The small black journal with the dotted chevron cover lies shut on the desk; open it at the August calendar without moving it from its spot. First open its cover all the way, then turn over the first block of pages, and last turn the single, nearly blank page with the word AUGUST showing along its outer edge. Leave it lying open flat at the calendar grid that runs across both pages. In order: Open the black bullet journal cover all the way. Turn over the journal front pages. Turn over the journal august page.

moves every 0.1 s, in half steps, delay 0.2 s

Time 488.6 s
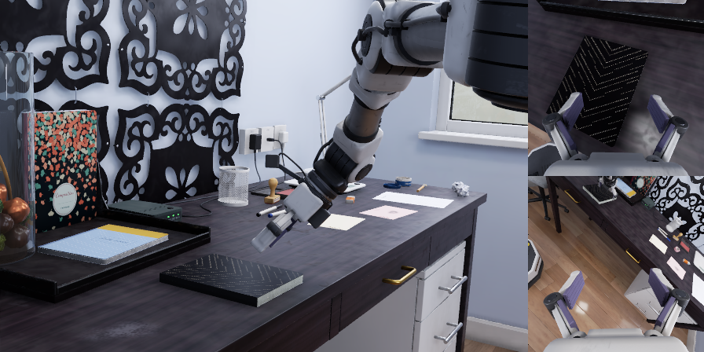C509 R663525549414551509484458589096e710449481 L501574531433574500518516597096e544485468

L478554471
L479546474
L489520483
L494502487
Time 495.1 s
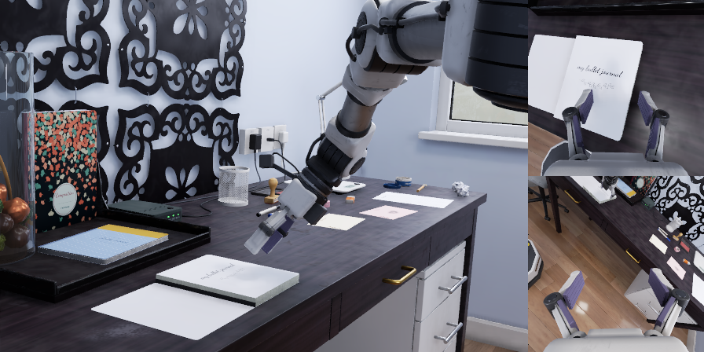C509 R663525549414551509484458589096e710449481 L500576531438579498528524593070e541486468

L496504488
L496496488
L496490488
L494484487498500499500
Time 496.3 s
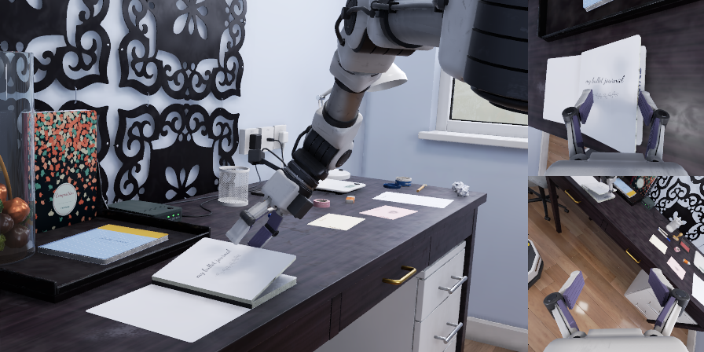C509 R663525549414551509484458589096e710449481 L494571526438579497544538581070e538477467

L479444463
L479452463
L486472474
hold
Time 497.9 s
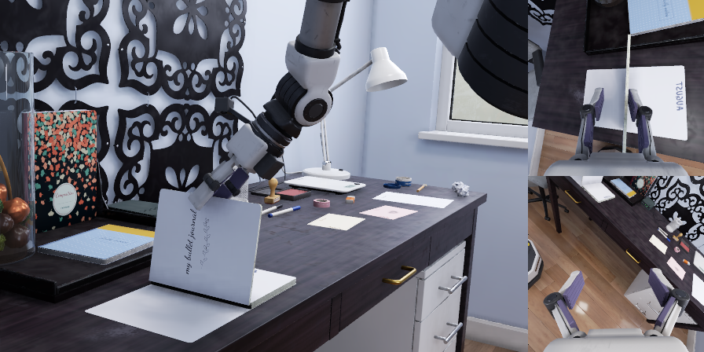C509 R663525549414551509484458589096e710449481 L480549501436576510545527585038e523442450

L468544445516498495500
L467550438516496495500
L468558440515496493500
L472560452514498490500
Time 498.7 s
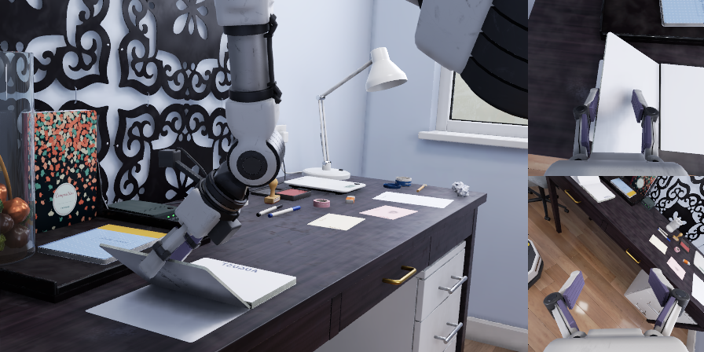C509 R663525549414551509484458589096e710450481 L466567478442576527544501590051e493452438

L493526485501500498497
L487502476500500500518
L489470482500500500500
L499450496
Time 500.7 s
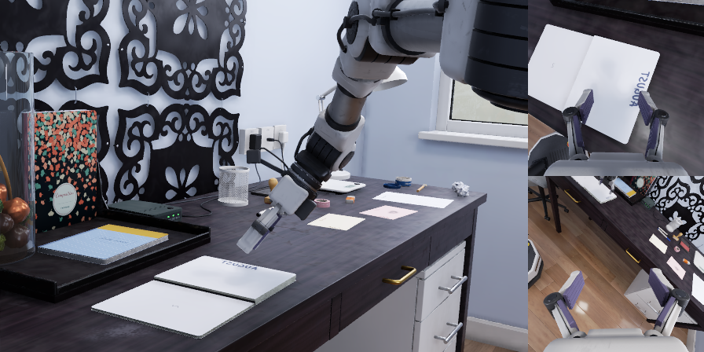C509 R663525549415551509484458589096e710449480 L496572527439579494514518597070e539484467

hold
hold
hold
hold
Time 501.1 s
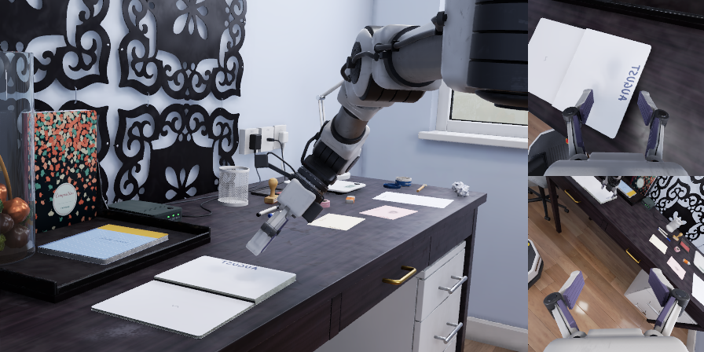C509 R663525549414551509484458589096e710449480 L499575532439579490511521597070e540494468

L498498495
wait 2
L489524494500496500500
L483546494500492500500
L484542490
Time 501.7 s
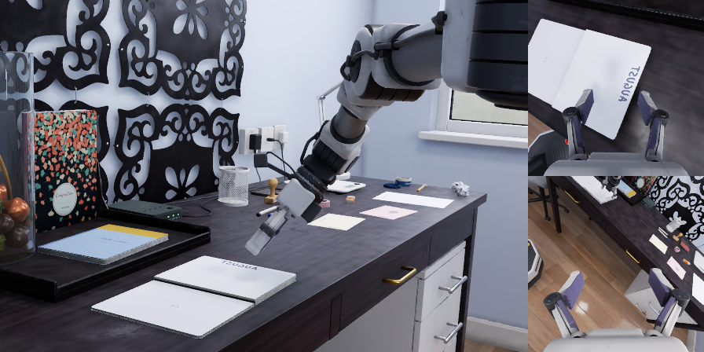C509 R663525549414551509484458589096e710449480 L499574532439579491511520597070e540493468

L490520486
L494502485502500501500
L495496484
L493490485496504499500
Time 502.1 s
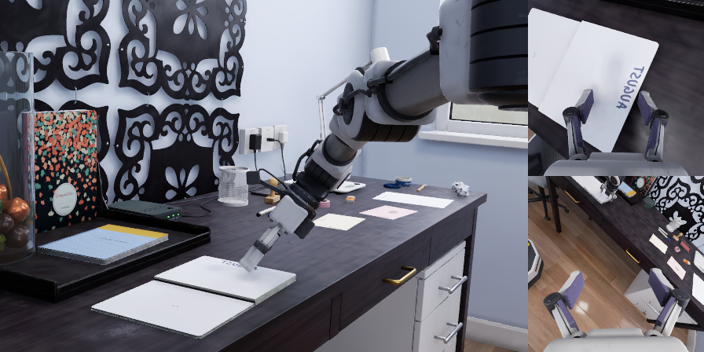C509 R663525550415551509484458589096e710449481 L496582531440579488508521598070e539506466

L492482487492510497500
L489472488486518497500
L487462489480526495500
L487452487479528495500
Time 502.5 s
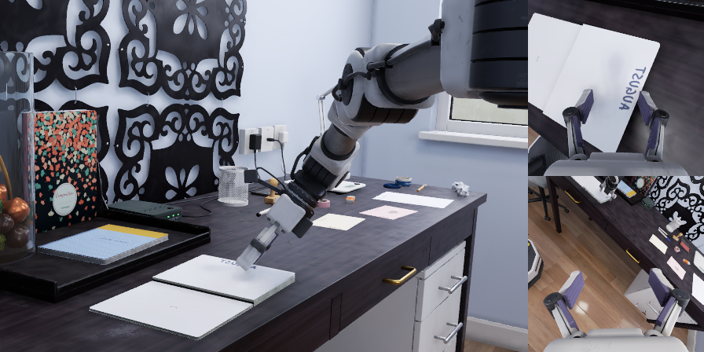C509 R663525549414551509484458589096e710449480 L495581530440579488511523597070e538499467

L486444487479528495500
L484434480486518497500
L481428468494506500494
L478426454
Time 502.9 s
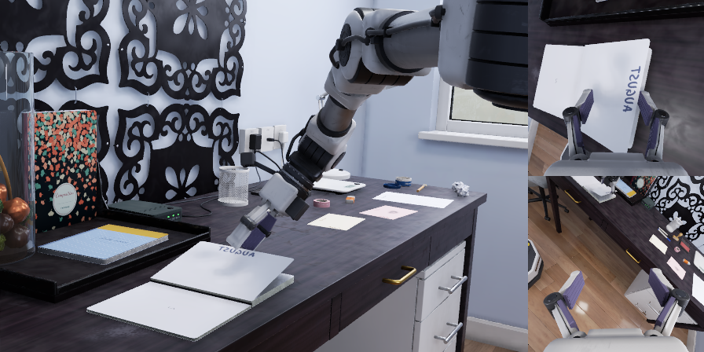C509 R663525549414551509484458589096e710449480 L492571528440579489531536588070e536487467

L473432448498500499500
L483458464
L493484485
hold
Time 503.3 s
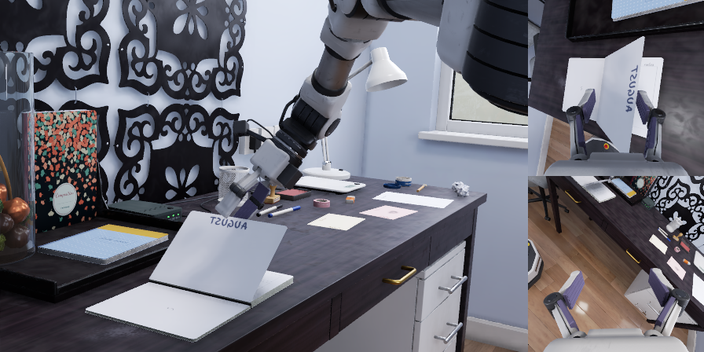C509 R663525549414551509484458589096e710449481 L488556520439579489535538586064e534466464

L498500499500498500500
hold
hold
hold
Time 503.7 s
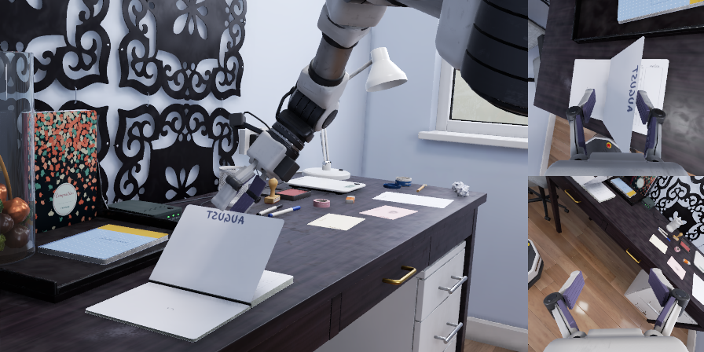C509 R663525549414551509484458589096e710450481 L487555519440579488534539586064e533463463

L483484469508502503486
L466470440514506507474
L459468422521506507500
L458476420521506505500
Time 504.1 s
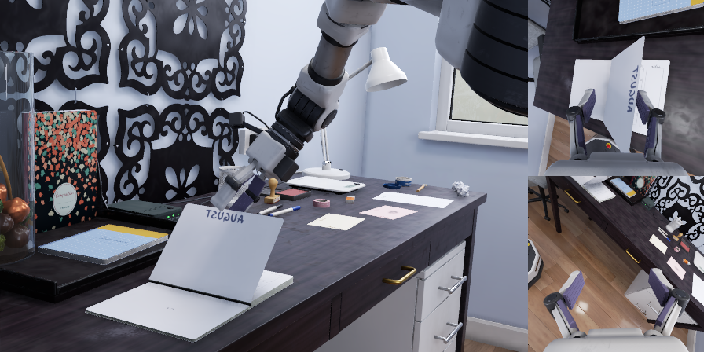C509 R663525549414551509484458589096e710449481 L486554516439578490534537586063e533460462

L462490427521506505500
L467506438520504503506
L471522443519502500500
R498498499 L472532446518500498511
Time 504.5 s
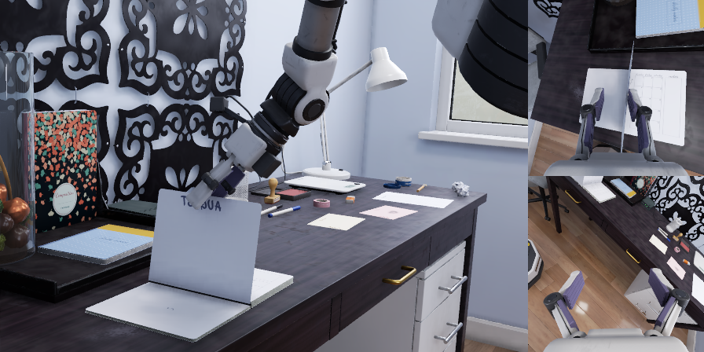C509 R663525549414551509484458589096e710449481 L477549501435576506537525589038e524444452

L470542441516500497500
L467548436516500495500
L470554441515500493500
L475560449515500493500
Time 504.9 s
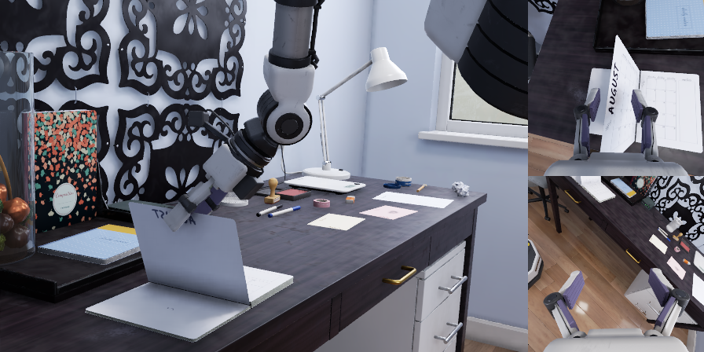C509 R663525549414551509484458589096e710450481 L472554491436575516538514591050e511443446

L481558464514500490500
L490554475512500489500
L494550485509500493500
L496544488506500496500
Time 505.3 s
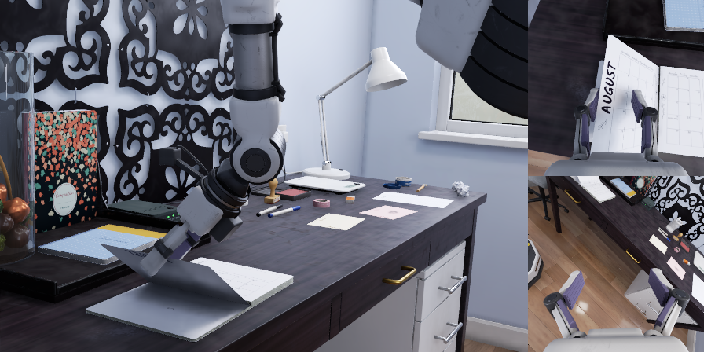C509 R663525549414551509484458589096e710450481 L466568478441577525539499592050e495451439

L491526482
L487504476498500499517
L489476482
L499448491500500500540
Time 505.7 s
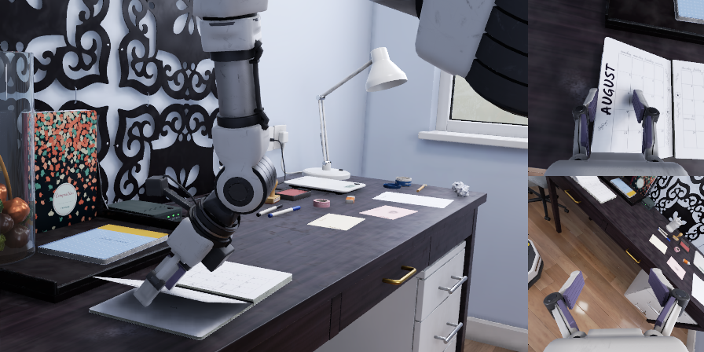C509 R663525549414551509484458589096e710450481 L465576476444577530539492592053e489458438

L520428498500500500531
L539420503
L558418503
L571422501
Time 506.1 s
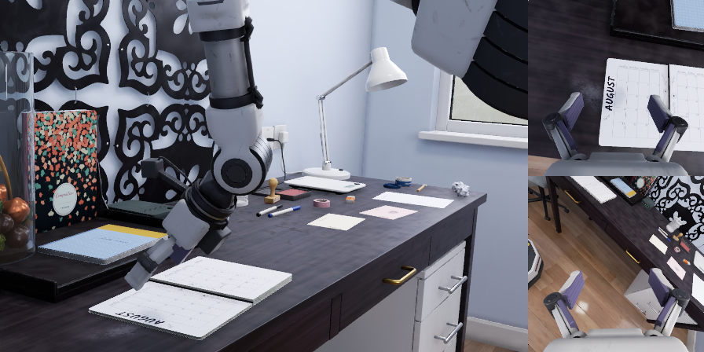C509 R662525549415551509484458589096e710450481 L465567473445578530539492592096e487451431

L577432497
L579442493
L564456492
L546470495
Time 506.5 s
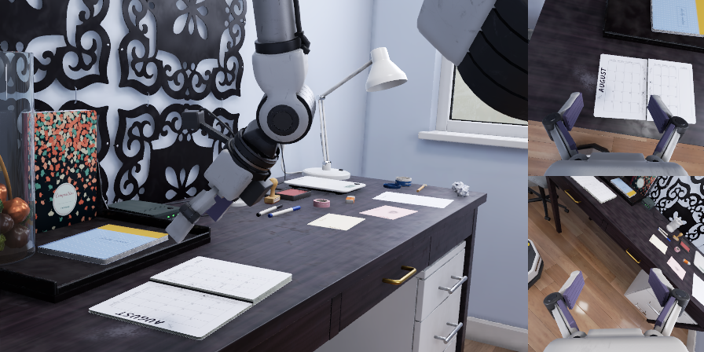C509 R663525549414551509484458589096e710450481 L479551474444578530539493592096e501435432

L522486497
L507498498
hold
hold
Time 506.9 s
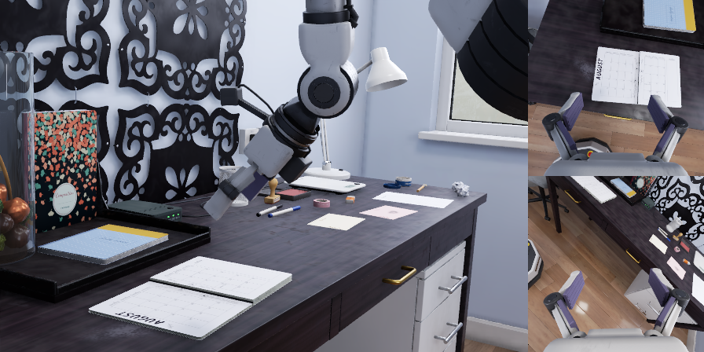C509 R663525549414551509484458589096e710450481 L489544473444578529539493592096e515427434

hold
hold
L501498498
L502498501
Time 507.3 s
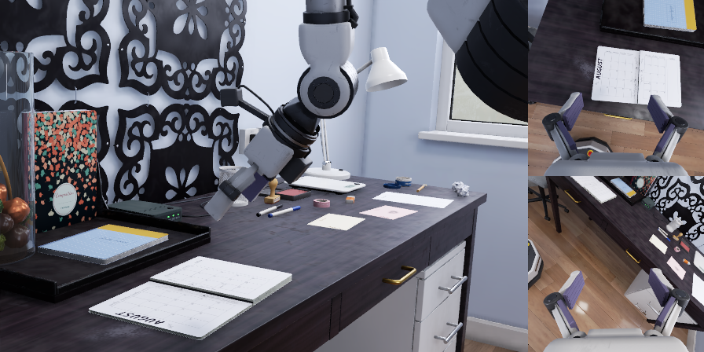C509 R663525549414551509484458589096e710450481 L489544473444578529539493592096e515427434

hold
hold
hold
hold
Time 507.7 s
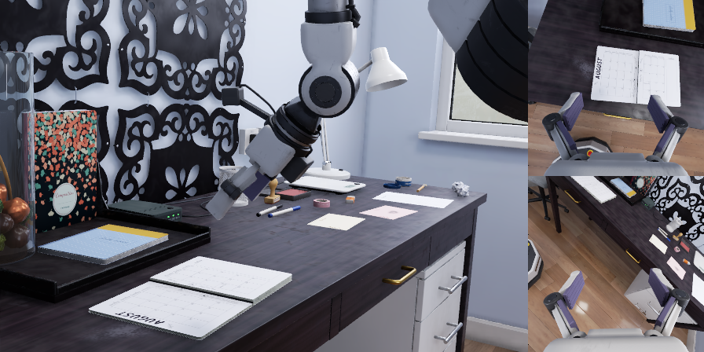C509 R663525549414551509484458589096e710450481 L490544473444578529539493592096e516426435

hold
hold
hold
hold
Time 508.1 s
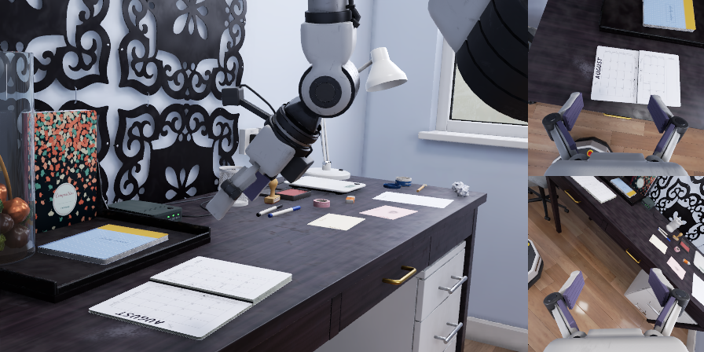C509 R663525549414551509484458589096e710450481 L490544473444578529539493592096e516426435

hold
hold
hold
hold
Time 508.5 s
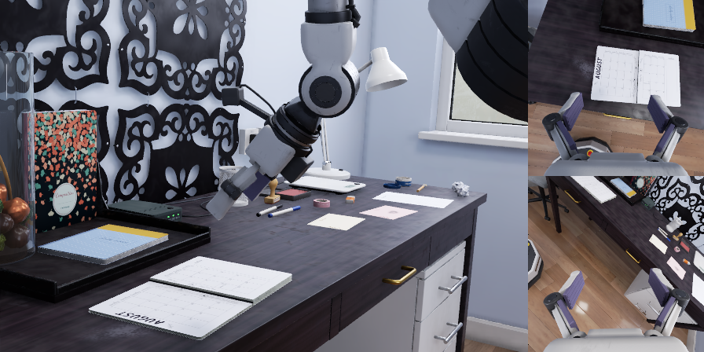C509 R663525549414551509484458589096e710450481 L490544473444578529539493592096e516426435

done
